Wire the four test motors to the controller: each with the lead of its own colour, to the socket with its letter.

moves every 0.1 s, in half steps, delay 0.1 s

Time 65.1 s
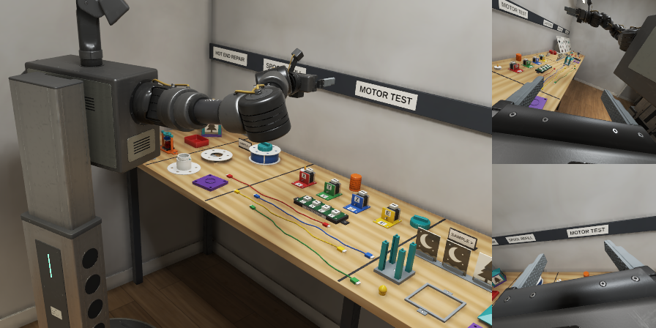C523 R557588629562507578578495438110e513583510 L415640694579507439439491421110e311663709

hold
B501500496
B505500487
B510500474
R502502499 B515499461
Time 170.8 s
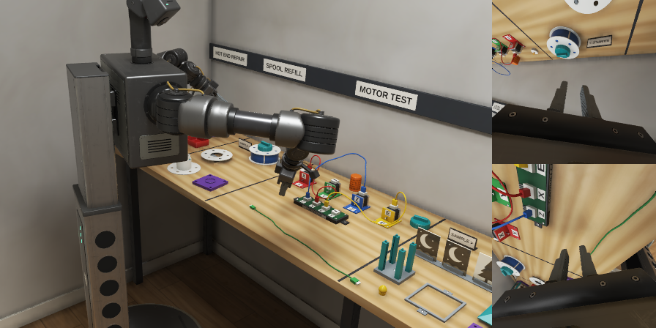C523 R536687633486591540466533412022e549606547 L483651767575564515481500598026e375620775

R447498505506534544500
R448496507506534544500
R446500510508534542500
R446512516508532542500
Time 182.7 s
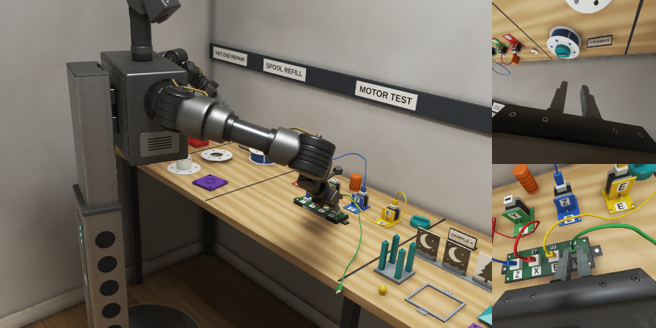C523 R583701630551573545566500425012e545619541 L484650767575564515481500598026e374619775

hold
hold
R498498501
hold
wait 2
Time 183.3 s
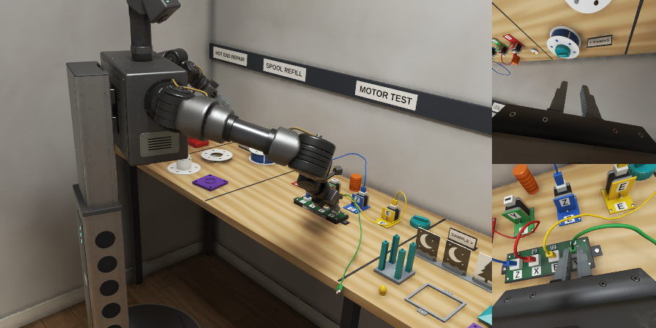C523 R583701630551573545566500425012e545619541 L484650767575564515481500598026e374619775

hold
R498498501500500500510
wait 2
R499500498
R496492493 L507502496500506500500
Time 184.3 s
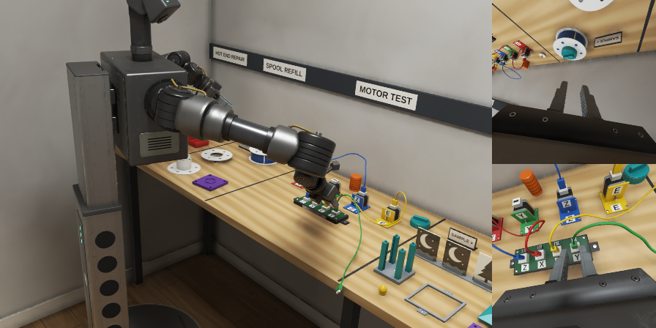C523 R579694626551573545566500425022e545616537 L489653764576564503495500600026e377623775

R476410434505500496500 L564530459500554500500
R486410420504500494500 L566530457500556500500
R490416406506500494500 L566530457501558502500
R492428399506500494500 L566530457501556502500
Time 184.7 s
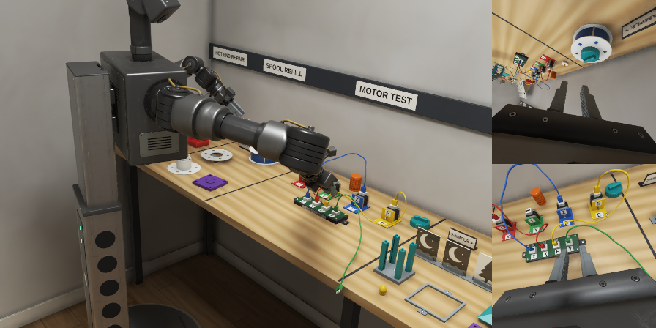C523 R575676612554570547566500425022e538607520 L502659756572565474534500594026e392633774

R490442396506500494500 L564530458500554500500e606490496
R492454401504500494500 L559528461502550499500e599472499
R494468418504500494500 L547524472502540499500e583466497
R494482443 L532516481503528501500e562472496
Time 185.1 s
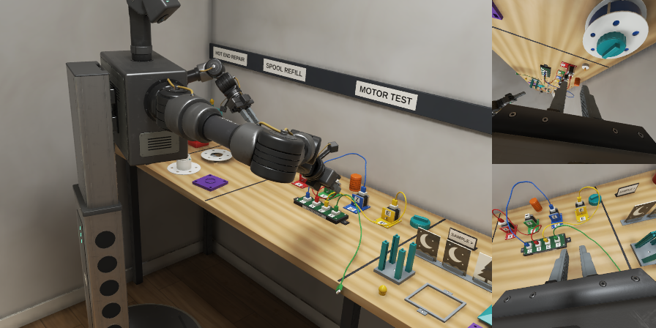C523 R573664592557565550566500425022e520602499 L514665748557565450566500575026e414632773

R497492473 L515508493
L504502499500504500500
hold
L498500501
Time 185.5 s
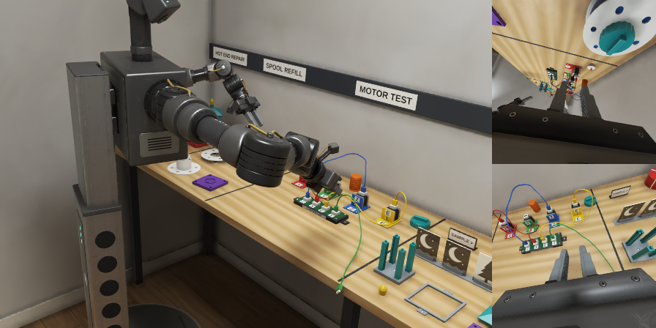C523 R573663586558564551566500425022e513602493 L517666746552566445573500569026e422629773

hold
hold
hold
hold
hold
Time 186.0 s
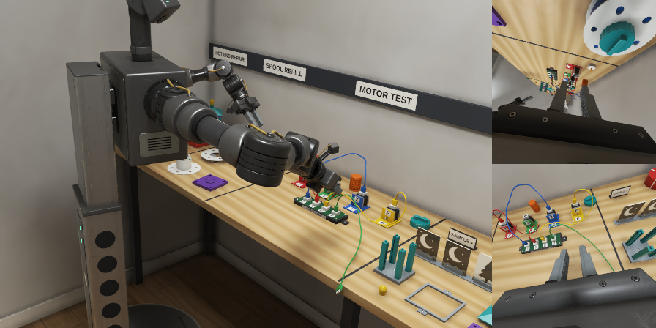C523 R573663586558564550566500425022e513602493 L517667746552566445573500569026e422629773

B500500499
B500500493
B500500485
R499500498 B500500476
R499500496 L501498496 B500500469
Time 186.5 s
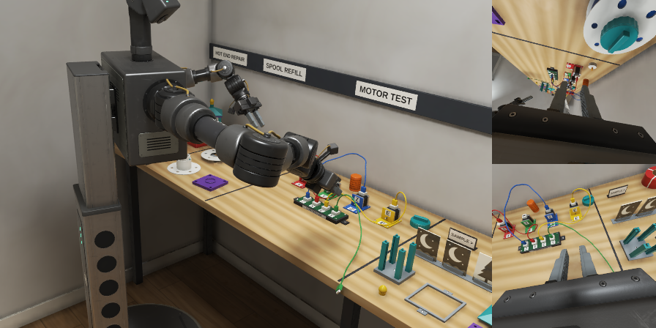C523 R572663583559564549564500423022e510602491 L520667744551565444574500567026e425629773

B500500462
R499500498 L501500497 B500500454
R499500498 L502500499 B500500447
B500500441
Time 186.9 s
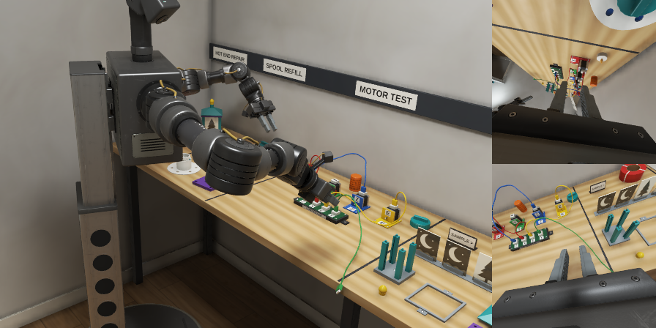C523 R567663565564564542555500417022e495602480 L533666731544566439581500558026e443629770

B500500437
R499500498 B500500432
L499500498 B500500426
B500500423
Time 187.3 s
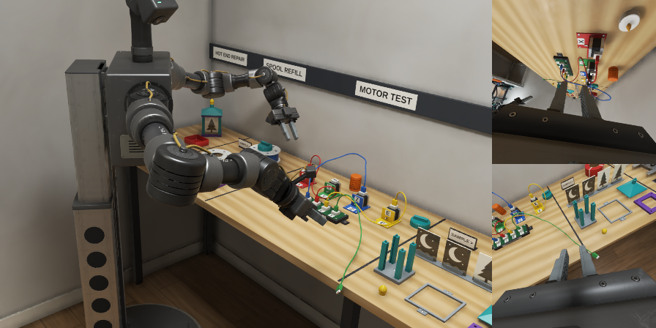C523 R553663536571564529538500408022e466602467 L553667705531566431591500541026e471629761

B500500422
B500500420
R498498501 L500498500 B500500418
B500500419
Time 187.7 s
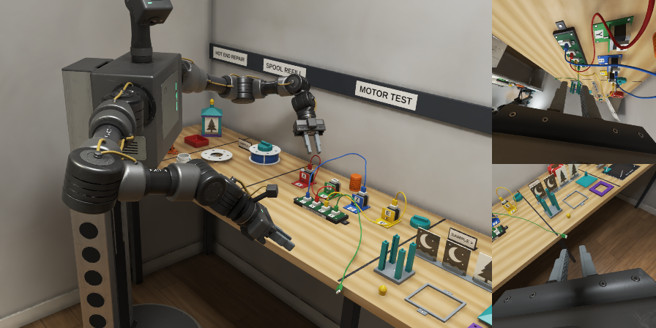C523 R529663504576564511515500401022e428602458 L569667669514566426598500518026e504629743

B500500419
B500500419
B500500423
B500500427
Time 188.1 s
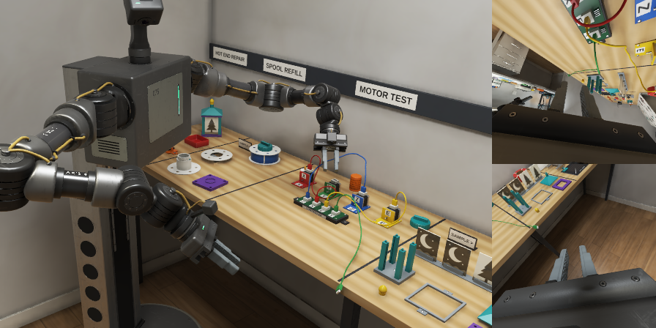C523 R497663479576564492490500401022e387602459 L577666628495566425600500493026e531629716

B500500430
B500500435
B500500440
L501500502 B500500446
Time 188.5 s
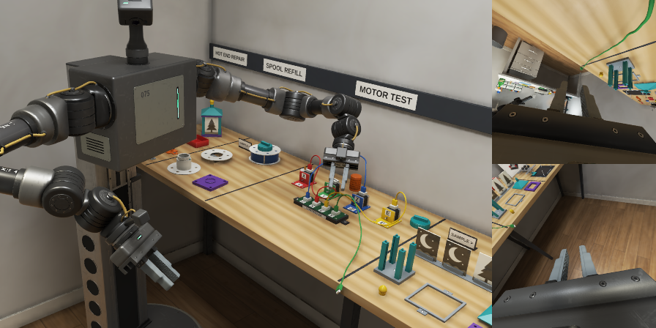C523 R465663464573564476469500405022e354602468 L575666593479566427596500472026e549629689

B500500452
R503500501 B500500459
L501500502 B500500467
L501500504 B500500475
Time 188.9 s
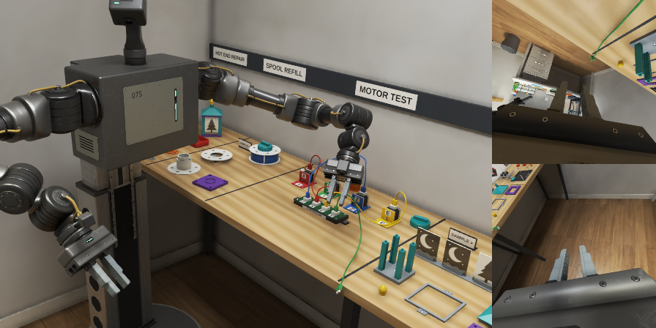C523 R441663458568564465455500411022e332602479 L569666569468566431591500458026e558629667

B500500483
R503500501 L501500504 B500500491
hold
hold
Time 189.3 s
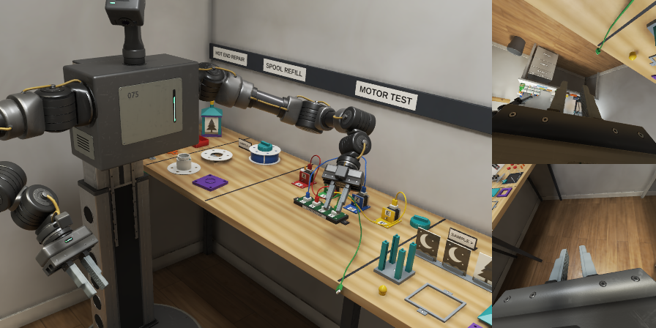C523 R432663457566564462450500413022e324602483 L566666561465566433588500453026e561629659

hold
hold
hold
L499514490501502489500
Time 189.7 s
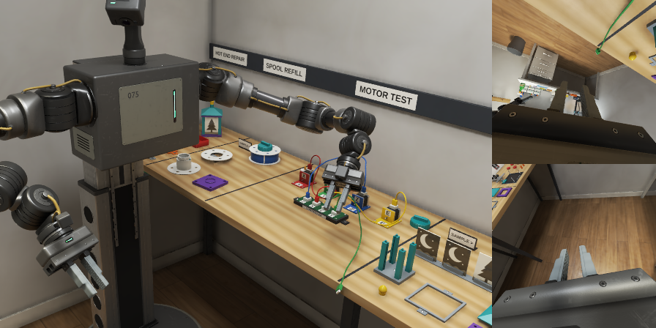C523 R432663457566564462450500413022e324602483 L566666561465566433588500453026e561629659

L497530480501502477500
L496544468501504464500
L495552460501504458500
L493560454501504451500
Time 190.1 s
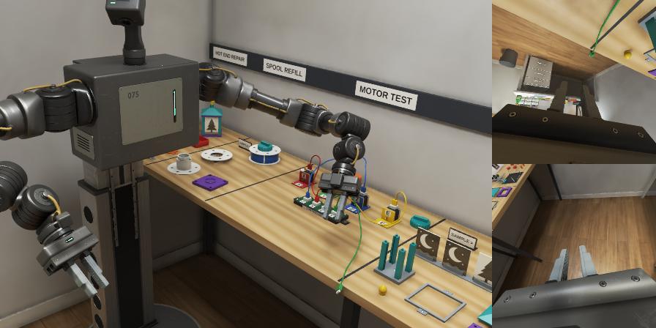C523 R432663457566564462450500413022e325602483 L566673556476571434586484451026e560631658

L493564454499504448500
L495562453499504446500
L495562453499504448500
L496560451499504448500
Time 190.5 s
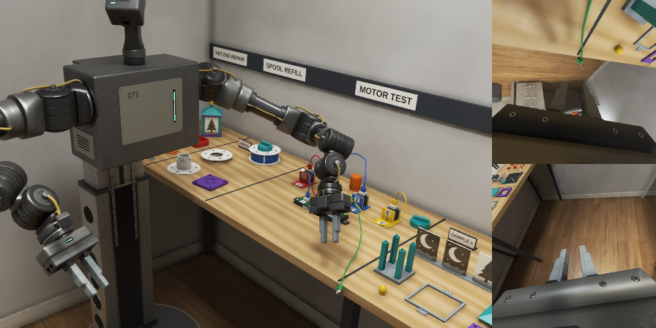C523 R432663457566564462450500413022e325602483 L565686546501576435573455449026e557637653

L494562451501504447500
L494554456501504451500
L494546464501504458500
L498534475500502468500
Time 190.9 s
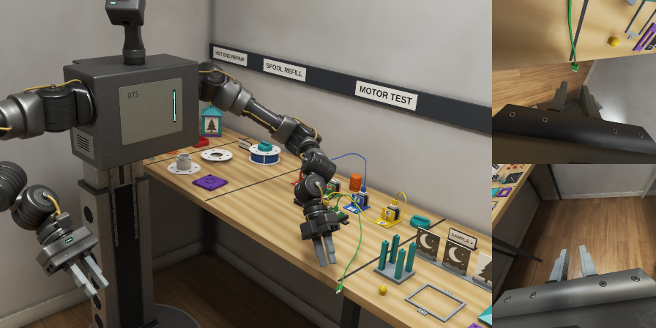C523 R432663457566564462450500413022e325602483 L564697537524572435552434446026e553646646

L499522484499500479500
L499512490500500487500
L500508494
L501504497499500496500
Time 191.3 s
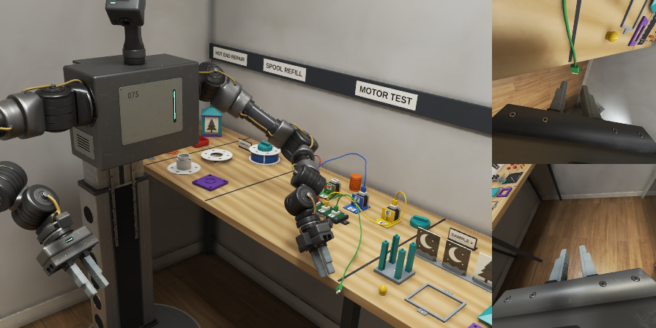C523 R432663457566564462450500413022e325602483 L563702533534568435541427445026e550651644

hold
hold
L500498500
hold
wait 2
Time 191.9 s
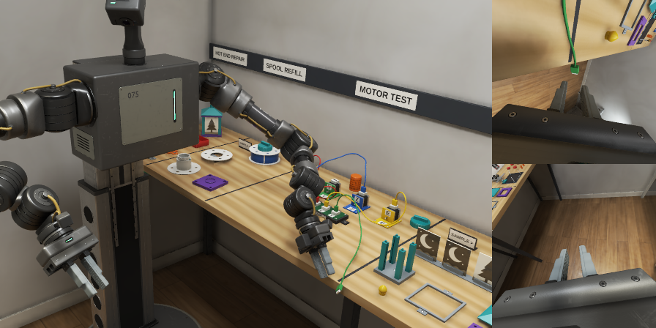C523 R432663457566564462450500413022e324602483 L563702533534567435541427446026e549651644

hold
L502500499
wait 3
L508508497
L517518494
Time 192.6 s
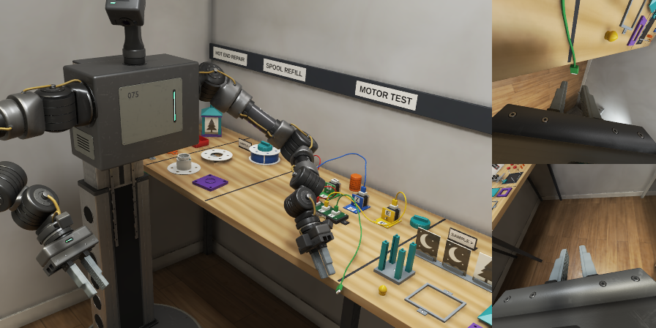C523 R432663457566564462450500413022e324602483 L564702533534567435541427446026e549651643

L527526491
L528528490501500497500
L523524492
L517516494
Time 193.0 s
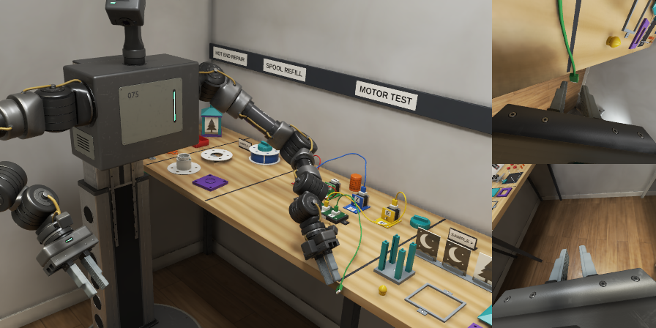C523 R432663457566564462450500413022e324602483 L568707531535568435540427445026e549652642

L514508497
L510506499
hold
hold
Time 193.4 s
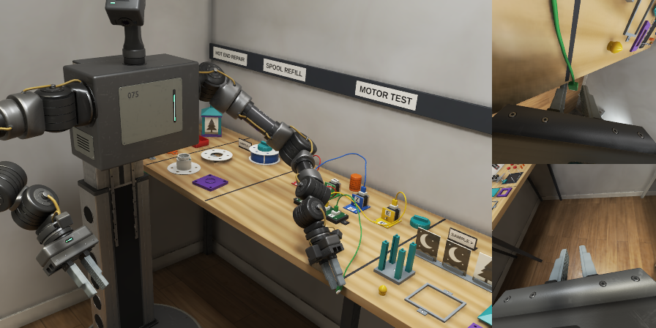C523 R432663457566564462450500413022e324602483 L571709531535567435540426445025e548652640

hold
L503504501500498500474
hold
hold
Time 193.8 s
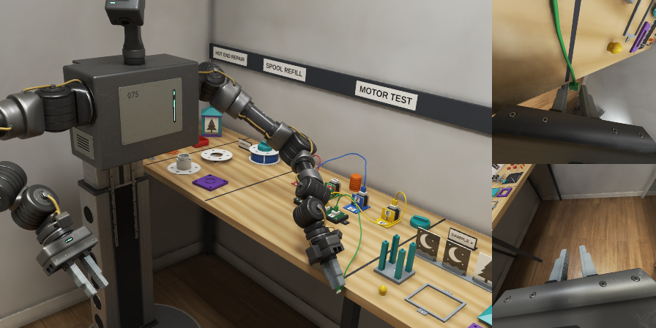C523 R432663457566564462450500413022e324602483 L571709531536568436540427445016e548652640

hold
L496490499
L492476501
L489456504
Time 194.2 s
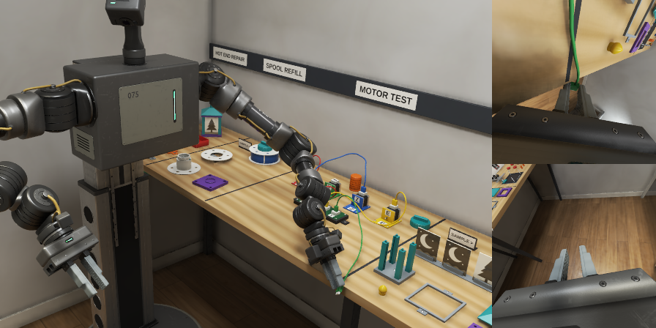C523 R432663457566564462450500413022e325602483 L571708531536567435540426446015e548653640

L482438508
L472422516e522470514
L463410521
L458404527
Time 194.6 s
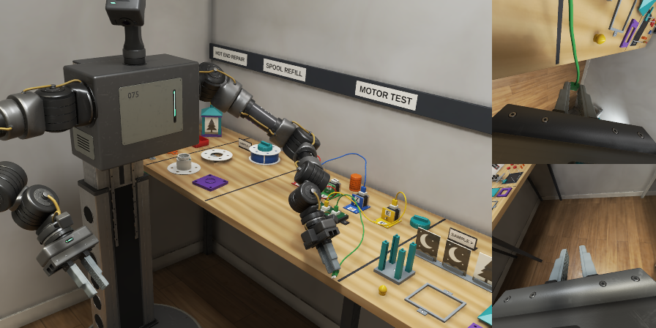C523 R432663457566564462450500413022e324602483 L566695533536567435540426446015e551649642

L457402529
L457402529
L459408528e524444477
L463420523e527436472
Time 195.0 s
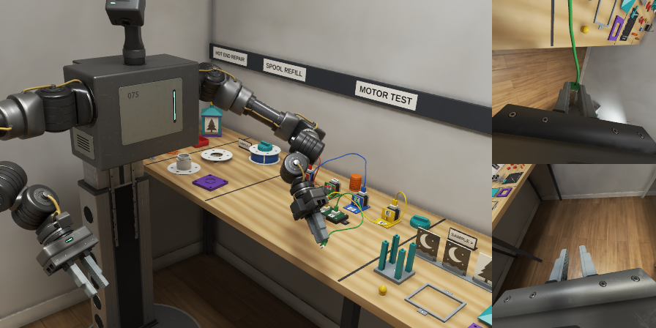C523 R432663457566564462450500413022e324602483 L557675539536567435540426446015e555641643

L471432520e525430473
L481458513e519446481
L492480507
hold
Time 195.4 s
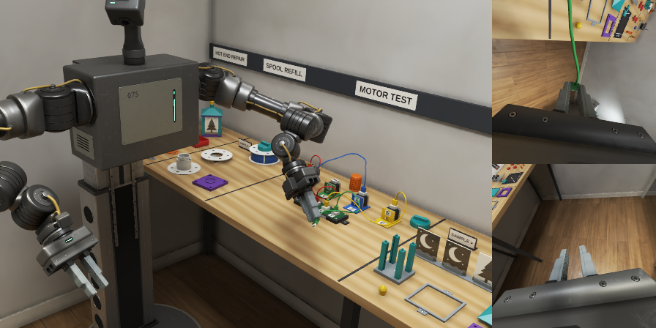C523 R432663457566564462450500413022e325602483 L552664542536567435540426446015e559629638

hold
hold
hold
hold
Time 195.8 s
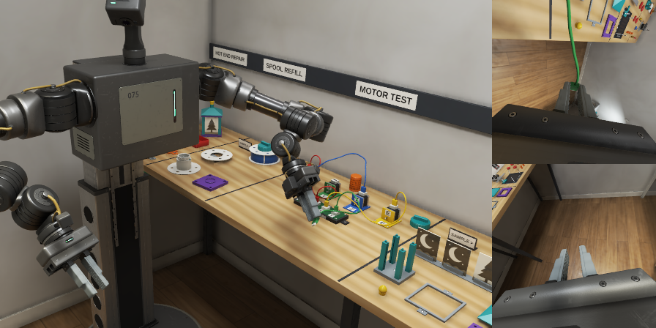C523 R432663457566564462450500413022e325602483 L552663542536568435540427446015e560628638

hold
B500500502
B500500509
B500500521
R503500501 B500500533
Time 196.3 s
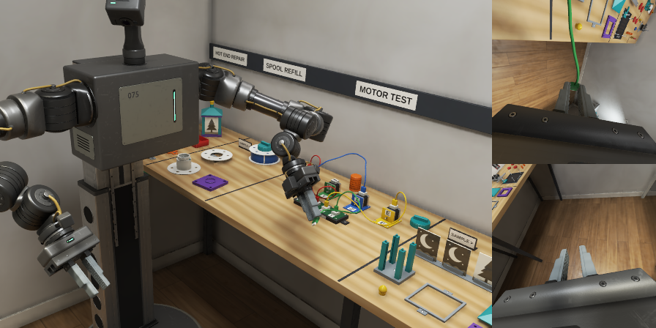C523 R434663457567564462451500413022e326602482 L553663544536568436541427446015e560628639

L503500503 B500500542
B500500551
R503498501 L501500504 B500500559
B500500566
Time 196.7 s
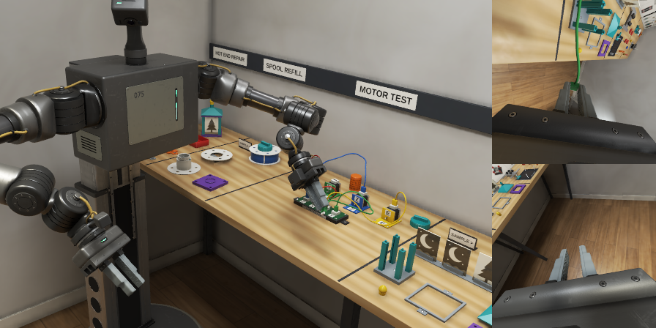C523 R454663461571564471462500408022e343602473 L561663562544568441547427451015e556628657

R503498501 B500500571
B500500574
R501500502 L501498502 B500500578
B500500578
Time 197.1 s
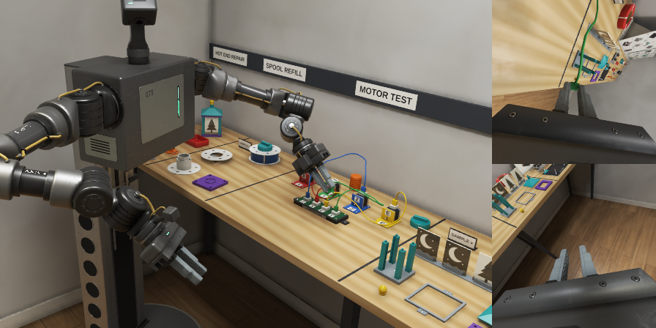C523 R487663474575564487483500402022e377602461 L570663595556568452557427462015e545628687

B500500578
B500500574
B500500571
B500500565
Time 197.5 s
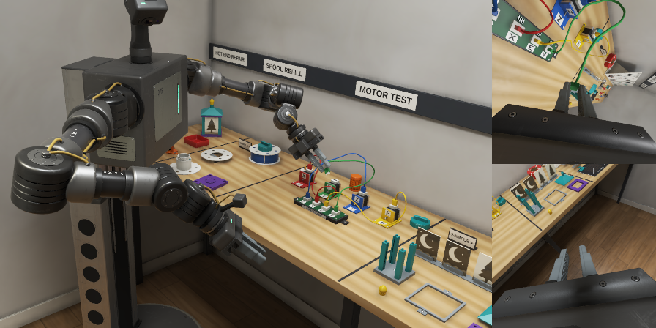C523 R519663496576564505506500400022e415602457 L571663633565568466564427477015e525628717

L499500498 B500500558
B500500550
B500500542
R499500496 L499500498 B500500532
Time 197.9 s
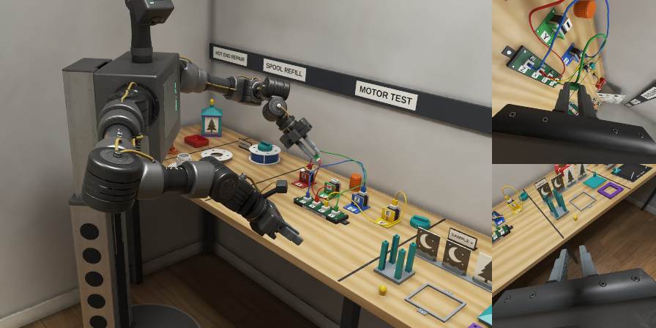C523 R540663517574564518524500403022e444602461 L566663661570567478567427489015e506628735

B500500521
R497500497 B500500509
R497500497 L501498496
hold
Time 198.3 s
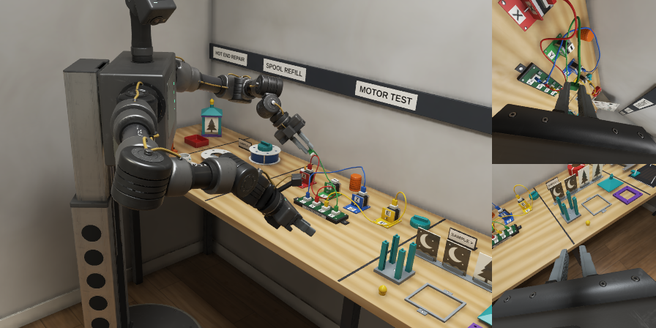C523 R547663526573564524531500405022e455602463 L563663672572567483568427494015e497628742

hold
hold
hold
L510492499511502503500e523472486
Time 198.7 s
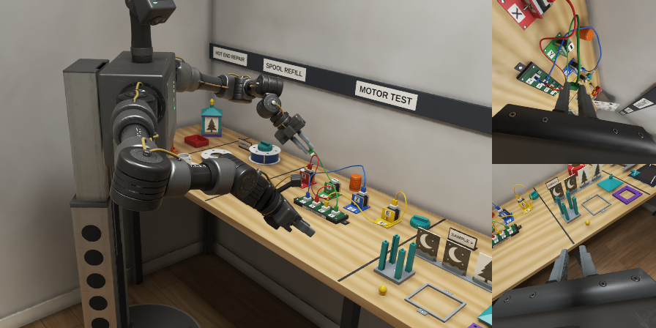C523 R546663525573564524531500405022e455602463 L563663671572568483568427493015e498628741

L520488497523506505500e540440470
L531498498536508507500e552424455
L535520497545508508500e556430439
L536532494551510508500e557432418
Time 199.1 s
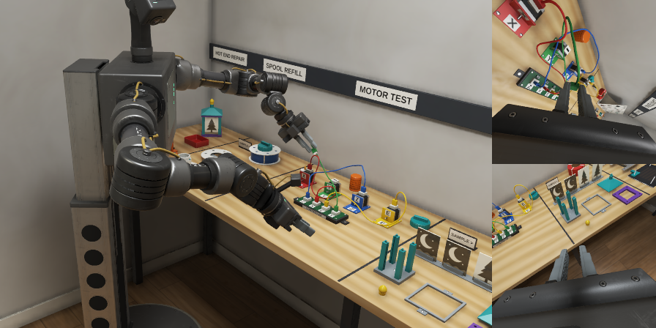C523 R546663525573564523531500405022e454602463 L567662671569571491569430481015e504618736

L534538495554510509500e555434406
L532538494554512511500e547442396
L529538492554512511500e541452389
L526540496554512509500e533460386
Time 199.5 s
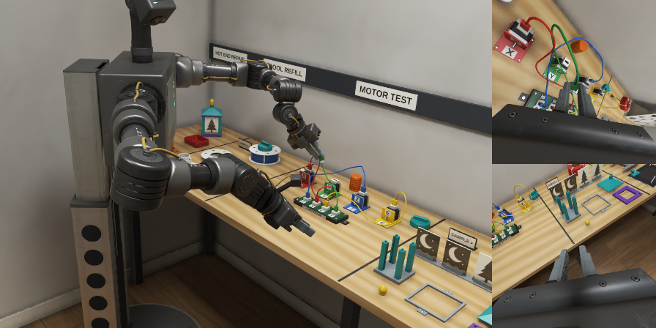C523 R546663526573564523531500405022e455602463 L574670670564576513571448453015e515606718

L524544503554510509500e523474380
L522546509554510509500e518490382
L523546513552510510500e510502385
L522542516542510507500e504512410
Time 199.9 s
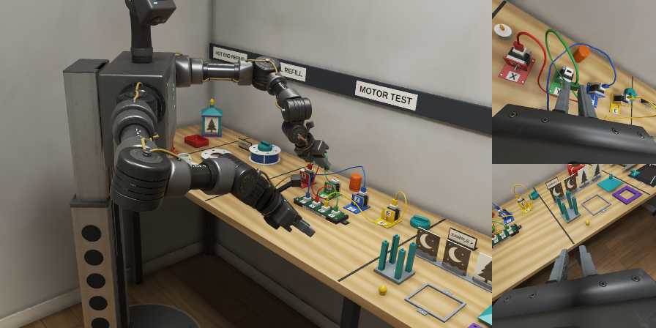C523 R546663525573564523531500405022e454602463 L579679670561571536569475432015e521600695

L520538515529506505500e501522441
L513530513516504503500e499524471
L507522508509502501500e499520484
L504512505504502501500
